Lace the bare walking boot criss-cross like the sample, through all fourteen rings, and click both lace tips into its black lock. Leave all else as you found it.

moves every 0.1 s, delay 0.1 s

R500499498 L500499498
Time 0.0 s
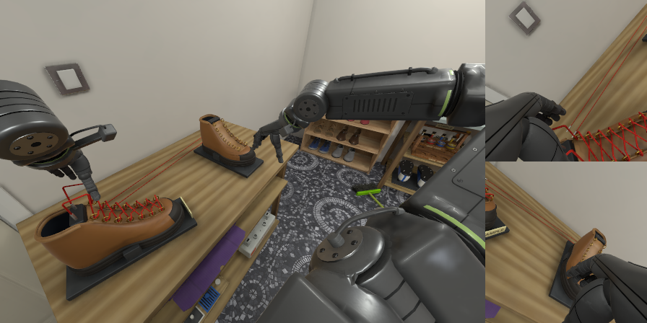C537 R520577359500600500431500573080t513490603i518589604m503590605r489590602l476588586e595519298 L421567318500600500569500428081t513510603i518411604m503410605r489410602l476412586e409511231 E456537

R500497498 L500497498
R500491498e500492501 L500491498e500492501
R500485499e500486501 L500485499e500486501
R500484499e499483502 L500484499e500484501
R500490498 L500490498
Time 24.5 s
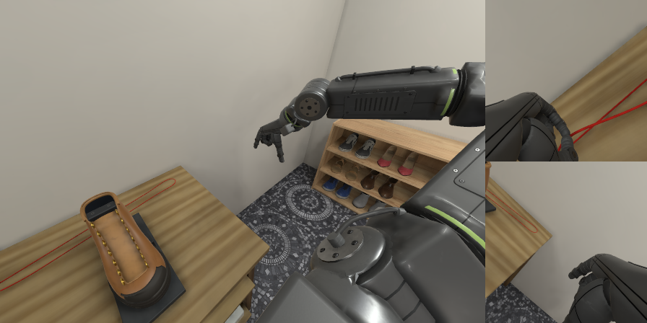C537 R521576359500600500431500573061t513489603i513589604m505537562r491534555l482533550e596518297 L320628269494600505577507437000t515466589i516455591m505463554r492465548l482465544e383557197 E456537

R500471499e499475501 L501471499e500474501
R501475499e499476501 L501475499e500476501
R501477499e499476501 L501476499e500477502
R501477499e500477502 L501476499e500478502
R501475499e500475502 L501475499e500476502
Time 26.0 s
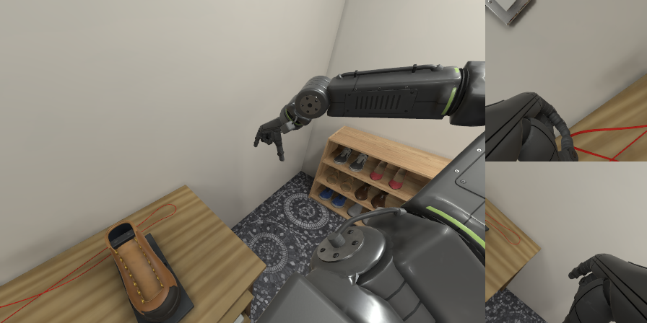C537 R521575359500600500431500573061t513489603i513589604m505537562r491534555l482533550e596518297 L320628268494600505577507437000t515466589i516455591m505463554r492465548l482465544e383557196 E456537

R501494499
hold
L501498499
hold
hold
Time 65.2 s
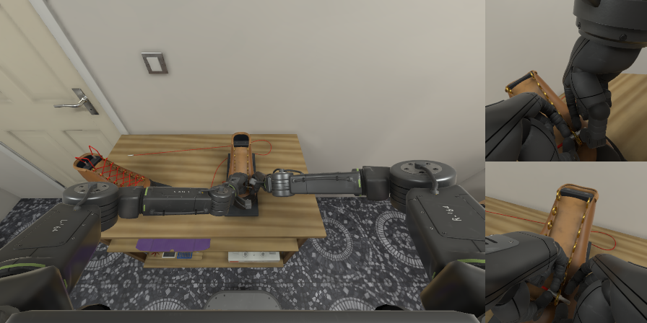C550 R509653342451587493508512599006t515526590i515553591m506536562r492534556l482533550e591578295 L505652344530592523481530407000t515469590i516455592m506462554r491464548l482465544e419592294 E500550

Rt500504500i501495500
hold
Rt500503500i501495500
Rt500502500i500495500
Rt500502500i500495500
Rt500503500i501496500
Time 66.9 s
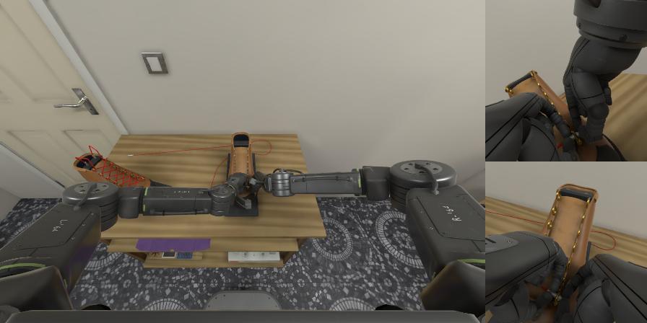C550 R509653342452587493508513599000t515532590i516544592m506537556r492534551l482533546e591578295 L505652344530592523481530407000t515469590i516456592m506462554r491464548l482465544e419591294 E500550

Lt500501500i500499500
Rm500501499r499501499l500501499 Li500498500
Lt500502500i500497500
Lt500503500i500497500
Lt500506500i500494500m500500501r500500501l500500501
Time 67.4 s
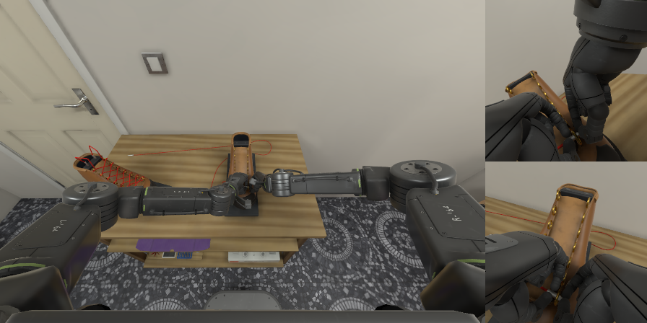C550 R509653342452587493508513599000t515532590i516544592m506537555r491535549l482534544e591578295 L505652344530592524481530407000t515471590i516454592m506462554r491464548l482465544e419591294 E500550

Lt499506500i499494500m500501504l500502502
Li499496500m500501506r500502505l501502503
Lt500499500m500501506r500501505l501502503
Lm500500504r500500503
Lm500500503r500500502l500500501
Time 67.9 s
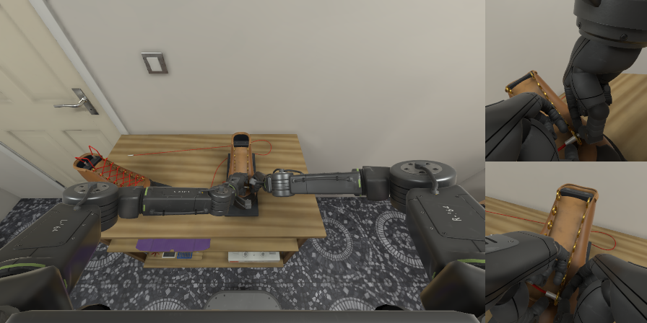C550 R509653342452587493508513599000t514532590i516544592m506537554r491535549l482535544e591578295 L505652344530592524481530407009t514477590i515447592m506463559r491466552l482467547e419591294 E500550

Lr500500502l500500501
Ll500500501
Ll500500501
Ll500500501
R500499499500501499500 L499499499l500500501
R502499498500503496500 L498497499
R504498498500507492500 L496494498
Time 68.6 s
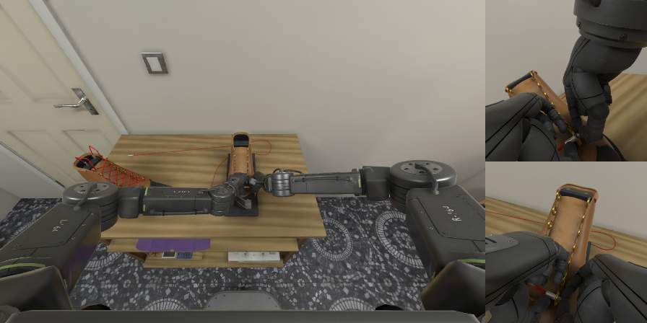C550 R509653342452587493508513599000t514532590i516544592m506537554r491535549l482535544e591578295 L505652344530592523481530407006t515474590i515447592m506463562r492466555l482468549e419591294 E500550

R507497497499510488500 L495490497
R508496497499511487500 L495487497
R509496497499509489500 L495486498
R510497497500507492500 L496486499
R509499497 L498488499
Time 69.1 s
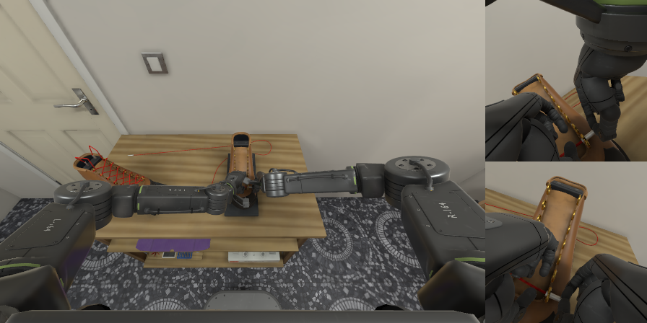C550 R513652342465594497523511597000t514532590i516544592m506537554r491535549l482535544e588577297 L503648343530592524481530407006t515474590i515447592m506463562r492466555l482468549e416589294 E500550

R507499497 L499491499
hold
hold
L500499499
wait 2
R502499499500501499500 L499498499
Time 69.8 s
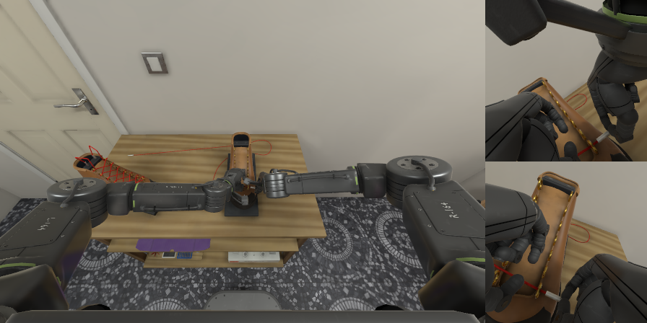C550 R516652341468595498526510596000t514532590i516544592m506537554r491535549l482535544e589576297 L503645343530592523481530407006t515474590i515447592m506463562r492466555l482468549e415588294 E500550

R504498498500503498500 L497497499
R506498497500504496500 L496496499
R508497496500504495500e498495503 L495496498
R508496496500503494500 L495495498
R508495497500502494500 L494495498
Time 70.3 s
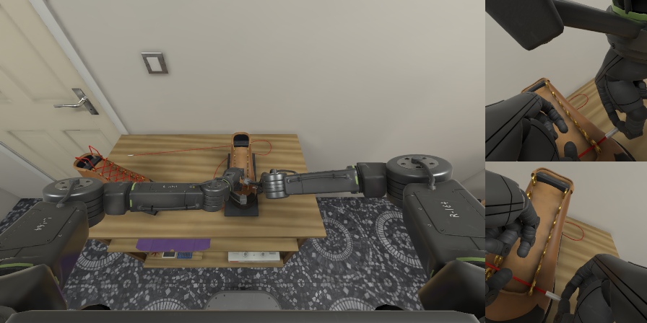C550 R518651340473596500531509595000t514532590i516544592m506537554r491535549l482535544e589576297 L501643343530592524481530407006t515474590i515447592m506463562r492466555l482468549e413587294 E500550

R509494497500501493500 L494494499e495494500
R510493496500500492500 L494494499e495493500
R513490496501500491500 L494494499e495493500
R515488495501500490500 L494495498e494494500
R517485495504499490500t502503498r500501499 L495494499499500498500
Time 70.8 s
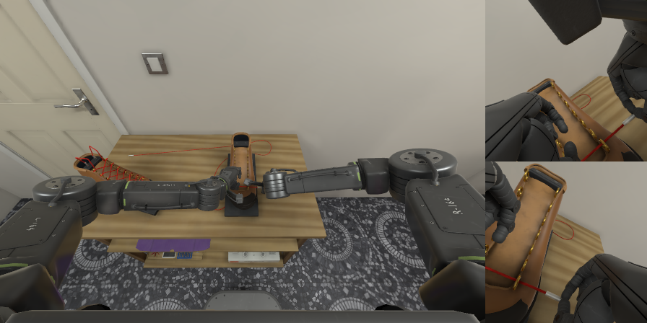C550 R523648339484599500533505594000t514532590i516544592m506537554r491535549l482535544e589573298 L499641343530592524481530407006t515474590i515447592m506463562r492466555l482468549e411585293 E500550

R518484497507497491500 L496493499497499497500
R516484499512494492500 L499492500494499495500
R514485500515491494500 L502491501491498492500
R511486501518490495500 L505491502487497489500
R510486501519489496500e512496493 L506490502485496487500
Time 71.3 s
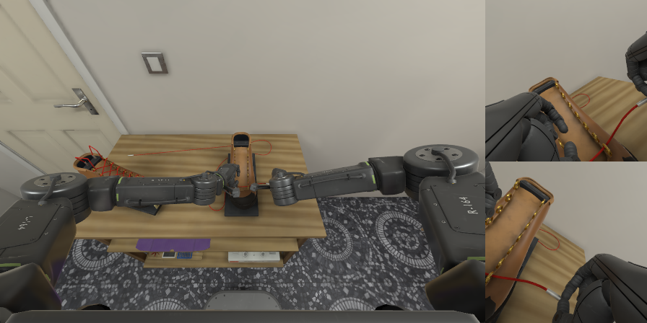C550 R531641339496599515525487596000t516532590i516543591m506537554r491536548l482535544e593569297 L498638343537591516485523404006t515474590i515447592m506463562r492466555l482468549e409582293 E500550

R509487502519489496500 L507489503484496487500
R509487502519489496500 L507489503484497486500
R509487502520489496500e517507486 L508489502484497486500
R508487502520489496500e521514480 L510489502485497487500
R507487502520489496500e520519477 L514489501488497490500
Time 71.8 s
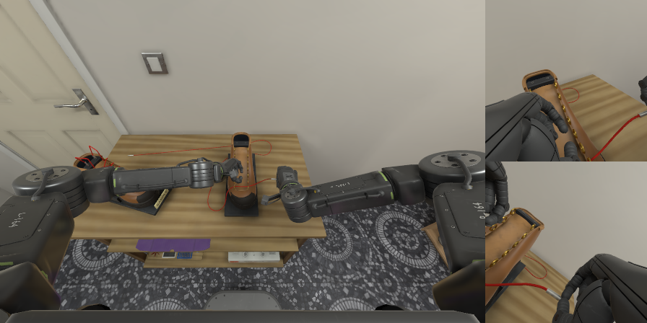C550 R535635341498590543507457590000t516532590i516543591m506537554r491536548l482535544e599568293 L502634344555583497493501400006t515474590i515447592m506463562r492466555l482468549e408579295 E500550

R505487503520489496500e518521476 L518489501491498492500
R501488503520488496500e515521477 L522490500494498495500
R498488503520488496500e511521479 L525489499
R495488503520489497500e507518483 L527489499
R494488503520489497500 L528490499
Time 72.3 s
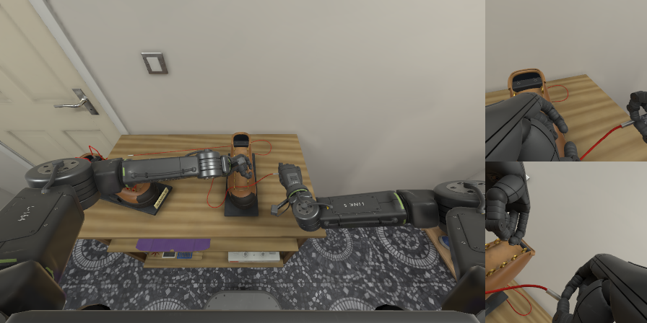C550 R535629344493574567489433573000t516532590i516543591m506537554r491536548l482535544e607577283 L511629345563577489495490401006t515474590i515447592m506463562r492466555l482468549e413577298 E500550

R494489502518490497500 L528490499
R495490502516491497500 L526491499e522497511
R496493501512493498500 L523492499
R497495501508495498500 L520493498
L514494498
